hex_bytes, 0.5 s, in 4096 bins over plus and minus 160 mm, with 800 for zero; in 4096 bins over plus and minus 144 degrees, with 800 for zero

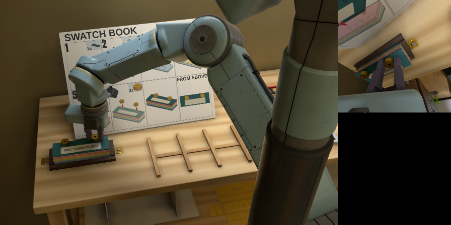R -188 710 805, 0 100 0, 99 0 -16, 21. Base. Camera 763, 0 62 79, 100 0 0

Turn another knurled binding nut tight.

79B7C68007FF7FEACBD9A800800800
